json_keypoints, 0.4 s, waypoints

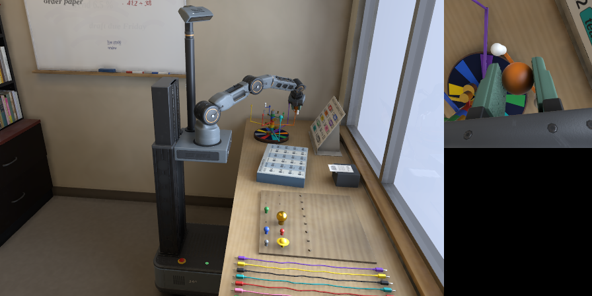R 576 472 208, 9 50 -86, 95 -30 -7, 32. Base. Camera 351 -1809 896, -11 91 -40, 99 12 1
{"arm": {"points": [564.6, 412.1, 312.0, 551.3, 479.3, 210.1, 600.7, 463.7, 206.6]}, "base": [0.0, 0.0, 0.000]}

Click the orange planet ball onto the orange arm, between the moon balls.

{"arm": {"points": [548.8, 408.4, 323.4, 558.0, 470.9, 220.9, 577.1, 464.9, 220.9]}}
